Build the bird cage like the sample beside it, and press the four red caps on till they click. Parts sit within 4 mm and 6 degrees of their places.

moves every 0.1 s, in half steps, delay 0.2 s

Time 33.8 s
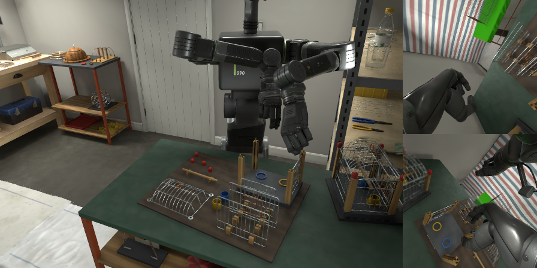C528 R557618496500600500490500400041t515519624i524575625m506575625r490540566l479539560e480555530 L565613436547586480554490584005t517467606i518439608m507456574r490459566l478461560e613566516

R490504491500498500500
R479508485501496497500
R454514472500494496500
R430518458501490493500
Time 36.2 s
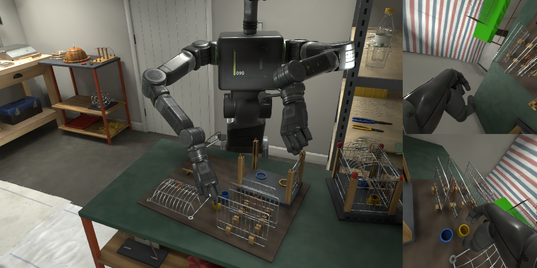C528 R502672462519598504522500402041t515519624i524575625m506575625r490540566l479539560e444594542 L564613436547586480554490584005t517467606i518439608m507456574r490459566l478461560e613566516

hold
R498502496
R497504493
hold
R497504493
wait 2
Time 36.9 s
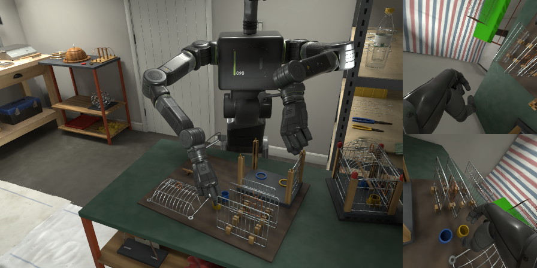C528 R502672461519598504522500402041t515519624i524575625m506575625r490540566l479539560e445594541 L564613436547586480554490584005t517467606i518439608m507456574r490459566l478461560e613566516

hold
R502504499502500499500
R504510500
R504518500
R500524500
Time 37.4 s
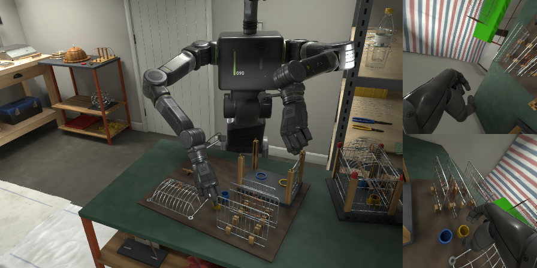C528 R503672461519598504522500402041t515519624i524575625m506575625r490540566l479539560e445594541 L564613436547586480554490584005t517467606i518439608m507456574r490459566l478461560e613566516

R497526499
R497524497
R497518497
R497514497
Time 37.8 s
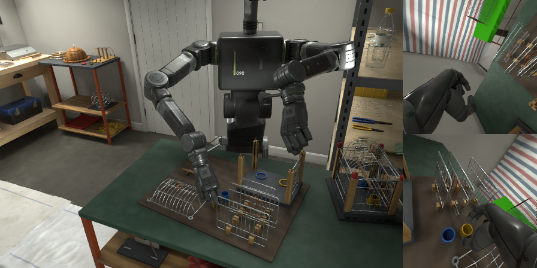C528 R503676462519598504522500402041t515519624i524575625m506575625r490540566l479539560e446596541 L565613436547586480554490584005t517467606i518439608m507456574r490459566l478461560e613566516

hold
hold
hold
Rt500502500i500497500m500498500
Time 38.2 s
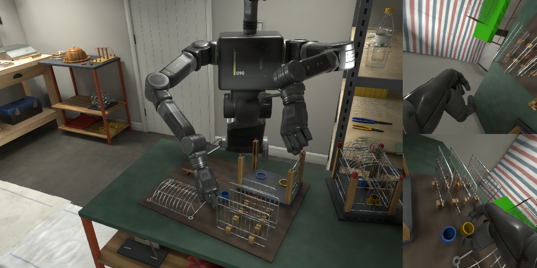C528 R503679462519598504522500402041t515519624i524575625m506575625r490540566l479539560e447598541 L564613436547586480554490584005t517467606i518439608m507456574r490459566l478461560e613566516

Rt500504500i500495500m500496500
Ri500495500m500496500
Rt500504500i500495500m500496500
Rt500503500i500495500m500496500
Rt500503500i500495500m500496500
Rt500503500i500495500m500496500
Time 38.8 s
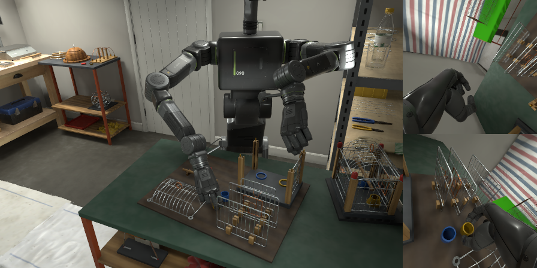C528 R503678462519598504522500402033t515522624i524570625m506571625r490540566l479539560e447598541 L564613436547586480554490584005t517467606i518439608m507456574r490459566l478461560e613566516

Rt500499500i500500499m500496500
Rm500496500
Rt500503500i500497500m501500500
Rt501510498i499494499m500499499r500500499l500500498
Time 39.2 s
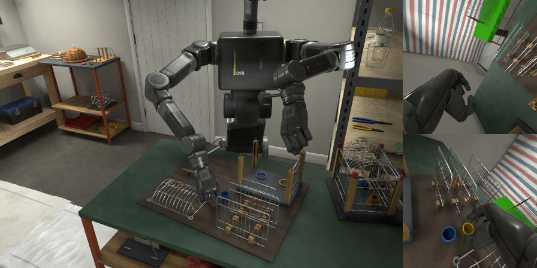C528 R503678462519598504522500402028t515523624i524566626m506566625r490540566l479539560e447598541 L565613436547586480554490584005t517467606i518439608m507456574r490459566l478461560e613566516

Rr500500497
R498500496t501510498i499494499m500497499l501500497
R498490496t501510498m500496498r500500497
R498472496i499493498r500500497l501501498
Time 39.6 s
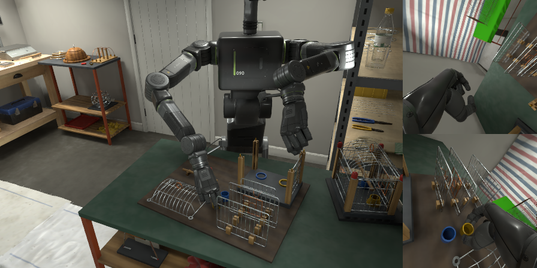C528 R503678462519598504522500402026t515524624i524565625m506566625r490540565l478539559e447598541 L564613436547586480554490584005t517467606i518439608m507456574r490459566l478461560e613566516

R497444497t501510498l501500498
R497418499t501511498i499493498m500496499r500500497l500500498
R499394498l500500498
R504384500r500501497l500500498e483432505
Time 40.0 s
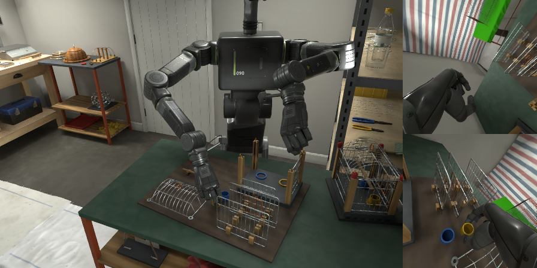C528 R503673462519598504522500402025t515525624i524564625m506565624r490540561l479540555e445595541 L565613436547586480554490584005t517467606i518439608m507456574r490459566l478461560e613566516

R517382504500504500500t501512498l500501498e490428502
R531390511502508499500i499492498r500501498l500501498
R556416520502514499500t502512497
R577444529502518499500t502514496m500495498r499501499l500501499
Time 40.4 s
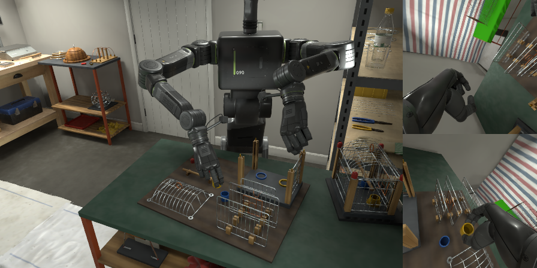C528 R504651462519598504521500402025t515525624i524565626m506565625r490541558l479540553e442583542 L564612436547586480554490584005t517467606i518439608m507456574r490459566l478461560e613566516

R600480536500522500500i499491497m500494498l500501499
R608506541500524500500r500501499
R614528544500526500500r500502499
R613536542502526499500
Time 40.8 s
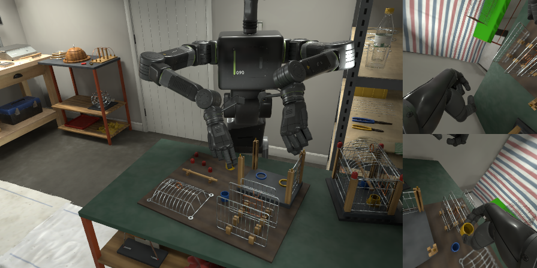C528 R518639467519598502510500400025t515525624i524565626m507565625r490541557l478542551e445576540 L565613436547586480554490584005t517467606i518439608m507456574r490459566l478461560e613566516

R611540543502526499500
R609540543500526500500
R609544543500526500500
R606550542500524500500
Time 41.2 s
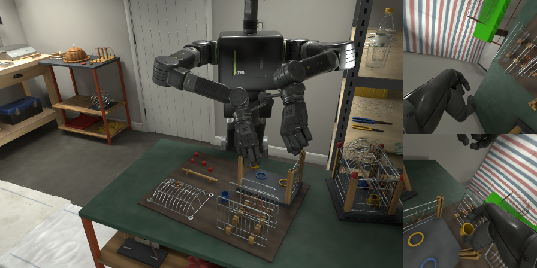C528 R541645475519598499493500400025t515525624i525564625m507565625r490543556l478542551e461579531 L565613436547586480554490584005t517467606i518439608m507456574r490459566l478461560e613566516

R593562535500522500500
R578576530500518500500t503514497i498492498
R554584521499514498500e580574505
R533582512499508498500e552588515
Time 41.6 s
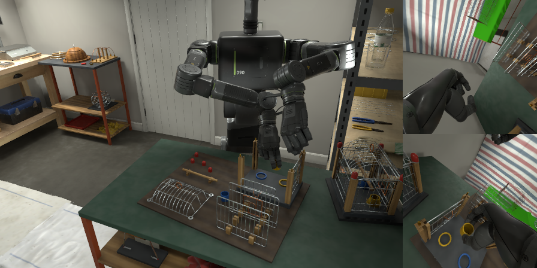C528 R559653482519598496478500402025t515525624i525564625m507565625r490543556l478542551e482587526 L565613436547586480554490584005t517467606i518439608m507456574r490459566l478461560e613566516

R512564504e527576517
R501544502e516550513
R497522499500500500500e509524507
hold
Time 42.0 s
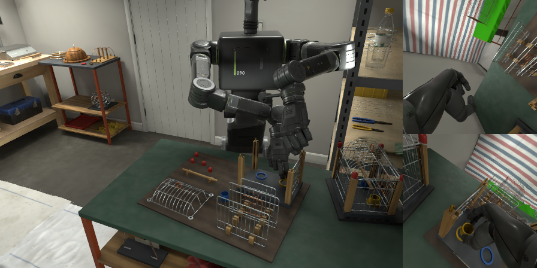C528 R570669486518598494470500405025t516525624i524564626m507565625r490543556l478542551e492602528 L565613436547586480554490584005t517467606i518439608m507456574r490459566l478461560e613566516

hold
hold
hold
R497498497e510508502
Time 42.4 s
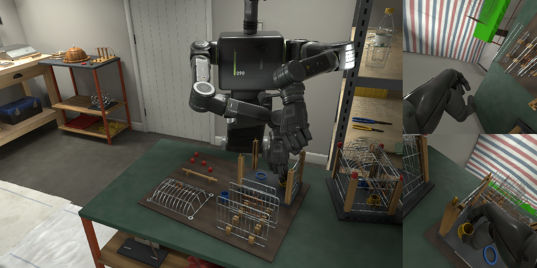C528 R570672486518598494470500405025t516525624i524565626m507565625r490543556l478542551e492605529 L564613436547586480554490584005t517467606i518439608m507456574r490459566l478461560e613566516

Re504512505
R498502496
R499508498e508520508
R499508498e508526510
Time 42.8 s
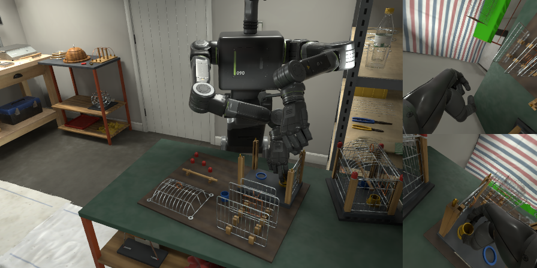C528 R570672486518598494470500405025t516525624i524565626m507565625r490543556l478542551e491606529 L564613436547586480554490584005t517467606i518439608m507456574r490459566l478461560e613566516

R497510499e506526510
Re508520508
R497506497i498491497m499496499
hold
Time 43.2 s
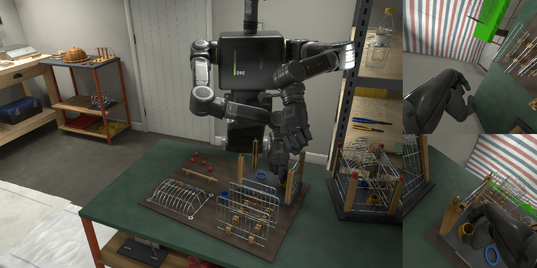C528 R570673486518598494470500405025t516525624i524565626m507565625r490543556l478542551e491610530 L565613436547586480554490584005t517467606i518439608m507456574r490459566l478461560e613566516

hold
R497500499
hold
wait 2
Rt501511498i499493498m500497499
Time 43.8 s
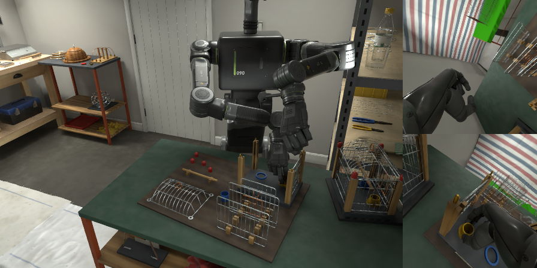C528 R570673486518598494470500405025t516525624i523565625m506565625r490543556l478542551e491611531 L565613436547586480554490584005t517467606i518439608m507456574r490459566l478461560e613566516

Rt500504500i500498500m500499500
Rt500499500i500501500m500501500
Rt500499500i500501500
Rt500498500i500502500m500502500
Rt500498500i500502500m500503500
Rt500495500i500507500m500507500r500499501l500499501
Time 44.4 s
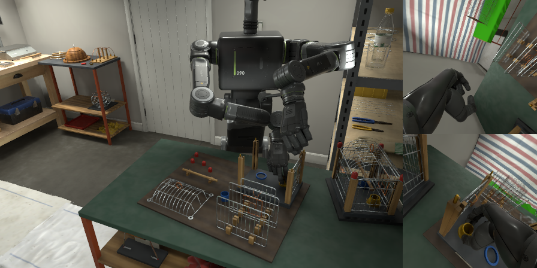C528 R570673486518598494470500405028t515523625i524566626m506566625r490543556l478542551e491611531 L564613436547586480554490584005t517467606i518439608m507456574r490459566l478461560e613566516

Ri500508500m500507500r500499502l500500503
Rt500498500i500506500r500498506l500499504
Rr500499504l501497504
Rr500499506l501498505
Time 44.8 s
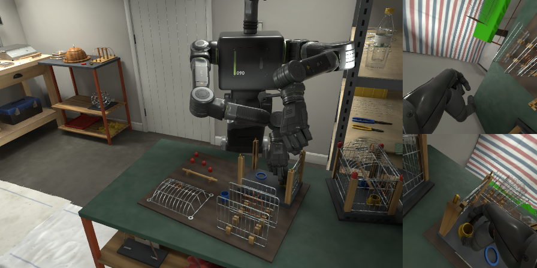C528 R570673486518598494470500405038t515519625i524572626m506572625r490542557l478541552e491611531 L564613436547586480554490584005t517467606i518439608m507456574r490459566l478461560e613566516

Rr500499505
hold
Rl500500502
R497498499r500500501
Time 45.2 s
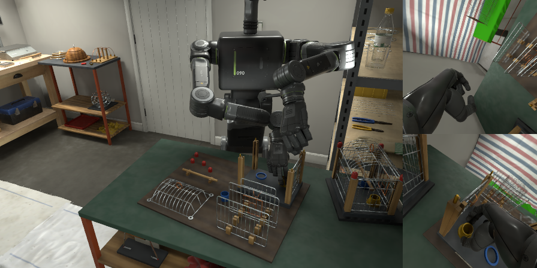C528 R570673486518598494470500405041t515519625i524575626m506574625r490541564l479539558e491611531 L564613436547586480554490584005t517467606i518439608m507456574r490459566l478461560e613566516

R497488499
R497472497
R494448496e497482493
R488426496500498500500
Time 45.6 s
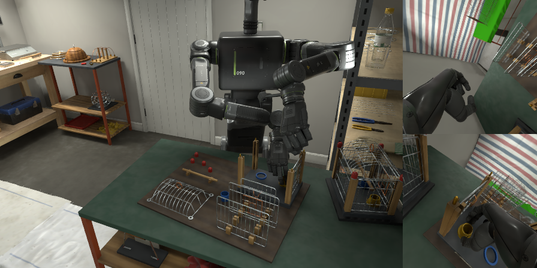C528 R570673486518598494470500405041t515519625i524575626m506574625r490540566l478539560e491611531 L564613436547586480554490584005t517467606i518439608m507456574r490459566l478461560e613566516

R477408492502494499500
R463400489502490499500
R443408483504486500500
R424418480504482500500m501500500
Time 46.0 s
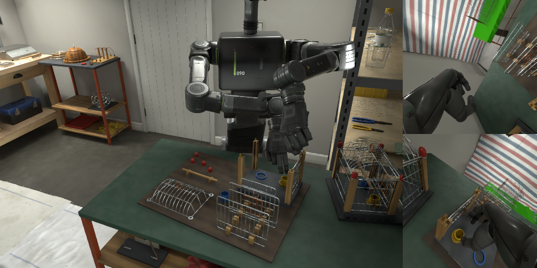C528 R568660486519598494472500404041t515519625i524575626m506574625r490540566l478539560e487605529 L565613436547586480554490584005t517467606i518439608m507456574r490459566l478461560e613566516

R409436473506478500500
R396448470506474500500
R389460468508472499500
R387468467506472500500
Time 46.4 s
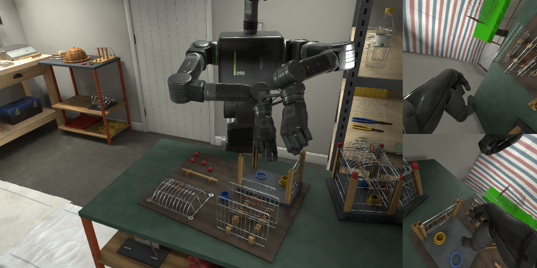C528 R553642482519598500484503401041t515519625i524575626m507574625r490540566l478539560e472595529 L564613436547586480554490584005t517467606i518439608m507456574r490459566l478461560e613566516

R385478468506472500500e417490539
R386488465506472500500e427494539
R391510467506472500500
R403536471506474500500
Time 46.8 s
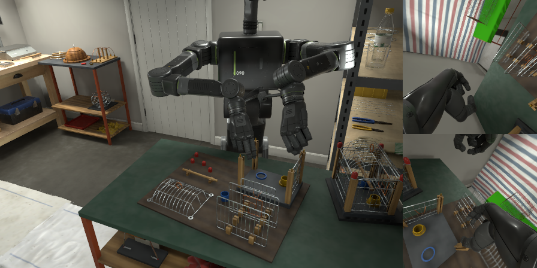C528 R531636477519598508503507400041t515519625i524575626m507574625r490540566l478539560e453590536 L564613436547586480554490584005t517467606i518439608m507456574r490459566l478461560e613566516

R422566479504480500500
R443588483504486500500
R466608490503492501500
R484610494
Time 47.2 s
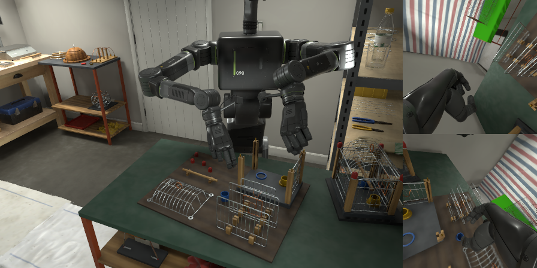C528 R514644472517598514519511402041t515519625i524575626m507574625r490540566l478539560e442592543 L564613436547586480554490584005t517467606i518439608m507456574r490459566l478461560e613566516

R495606498
R497590499
R497566499
R497542499500500500500
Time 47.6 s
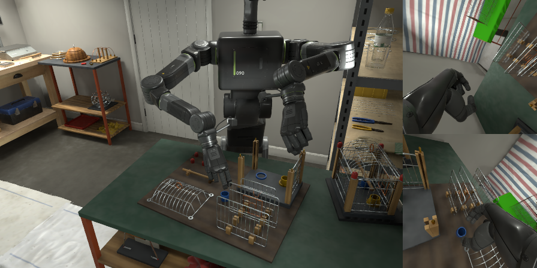C528 R511662472517597516521512403041t515519625i524575626m507574625r490540566l478539560e443601545 L565613436547586480554490584005t517467606i518439608m507456574r490459566l478461560e613566516

R498520496
R497508497
hold
hold
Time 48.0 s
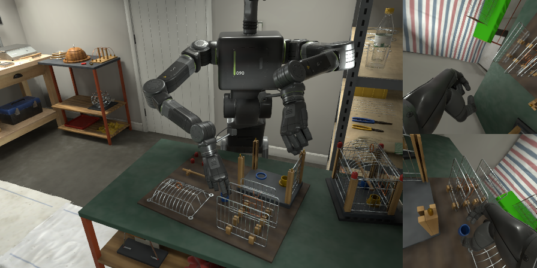C528 R511671472516597516521512403041t515519625i524575626m507574625r490540566l478539560e445606545 L564613436547586480554490584005t517467606i518439608m507456574r490459566l478461560e613566516

R499516498
R499530498
R499536498500498500500
R498530496
R498522496
